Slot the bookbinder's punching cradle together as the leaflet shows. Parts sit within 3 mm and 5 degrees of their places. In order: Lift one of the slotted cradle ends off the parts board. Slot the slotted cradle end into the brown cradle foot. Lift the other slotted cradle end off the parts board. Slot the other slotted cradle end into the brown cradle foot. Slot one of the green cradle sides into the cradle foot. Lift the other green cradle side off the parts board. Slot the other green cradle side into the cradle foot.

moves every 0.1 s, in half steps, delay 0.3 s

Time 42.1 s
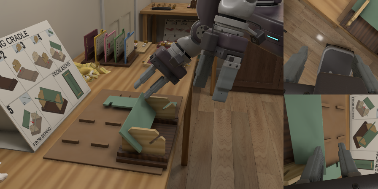C524 R495587462429570494430429500030e555481480 L532568416474596487477508597086e557444422

R496468562497470520500e460494574 L486522590497518500500e490528565
R496476562494470520500e454506585 L485536592499512501500
R497486561494470520500 L486546593499506501500
R498496562494468520500e458530606 L486550593499504501500e486532549
R498502562494468520500 L486550593499504501500
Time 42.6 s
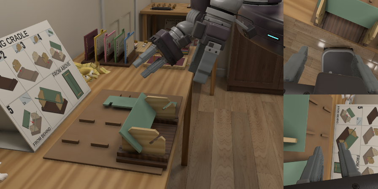C524 R494577477423557470444418486030e548476497 L528568438468594490502511599086e560446437

R500504561494470520500 L486552593497504503500
R498502562495470521500 L486550593497504503500
R503506561497470520500e501526554 L486550590499504501500e490558570
R504506557497472517500e505544575 L485552589500506500500e490532542
R503504547495474515500 L477554583506508500500e489566546
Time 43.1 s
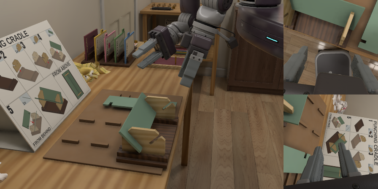C524 R493576493427542446464409479030e540483523 L524581462467594488506514599086e557460457

R503506535497480511500 L464560575508512500500
R502500520498488507500 L452556562516516499500
R503500509 L446554548521518499500
L455542531520514501500
L471528519514510500500
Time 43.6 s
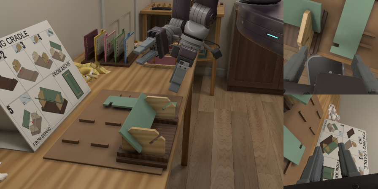C524 R493578506435530430482405476030e541493540 L520594483466594490511515598086e554476471

L484512509
L494502503503504500500
hold
hold
hold
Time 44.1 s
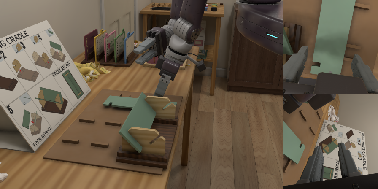C524 R493578508437528427485404476030e541494542 L509606493467594506523501597086e548487469

hold
R502498496
R503496494
hold
hold
hold
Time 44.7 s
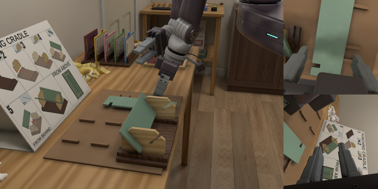C524 R493578508437528427485404476030e541494542 L509605493467594507524501597086e548487469

L500504497
L496510496501498501500
L492518497
L489526500
L487532501
L489532503
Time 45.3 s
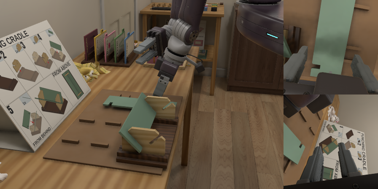C524 R493578508437528427485404476030e541494541 L508607493467594507523501597086e547488469

L493524501
L496514501
L499506499
hold
hold
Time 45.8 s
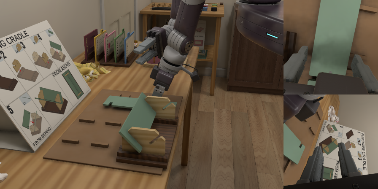C524 R493578508437528427485404476030e541494541 L505614493466594507523501597086e545496469

L501498499500500500460
L501498499500500500460
L503498497500500500460
L503498497500500500490
L501498499501500501490
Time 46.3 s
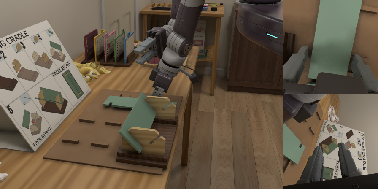C524 R493578508437528427485404476030e541494541 L504615493466594507523501597086e545498469

L501492499501500501490
L503482497
R501498499 L503466497501500499500
L499452496503502497500
L492436491507508496500
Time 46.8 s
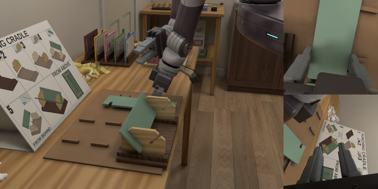C524 R493578508437528427485404476030e541494541 L504615493466594507523501597071e545497469

L482426490513512493500
L475422485519514491500
L468422484521518491500
L469426482523518489500
L474434484520516489500
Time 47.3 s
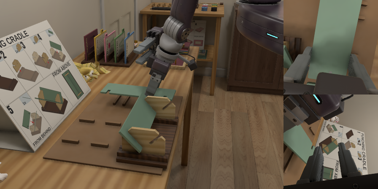C524 R493578508437528427485404476030e540494541 L503604493469594512526496596071e543485464

L482450487514512492500
L489464491510508496500
L496482496506504497500
hold
L501498499
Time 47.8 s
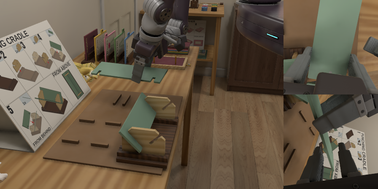C524 R493578507437528427485404476030e541494541 L494585489481592534539475589071e538472450

hold
R502498496
R497502489
R491506479
R478510465
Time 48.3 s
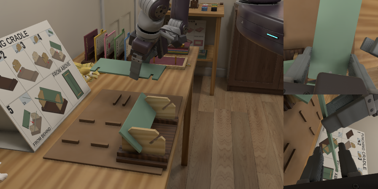C524 R493578508437528427485404476030e541494542 L494583489483591537540472587071e537471449

R467514454
R462516448
R462516451
R473510462
R484504477
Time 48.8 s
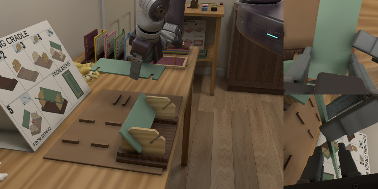C524 R487581500438528427485404476030e536496537 L494583489483591537540473587071e537471449

R493500490
R499500496
hold
R503498497500500500470
hold
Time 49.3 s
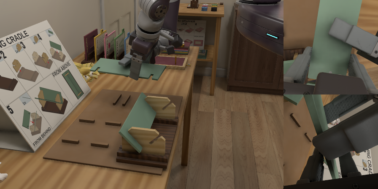C524 R482583493437528427485404476030e531499530 L494583489483591537540472587071e537471449

hold
hold
L501498499501500501515
hold
L503498497500500500500
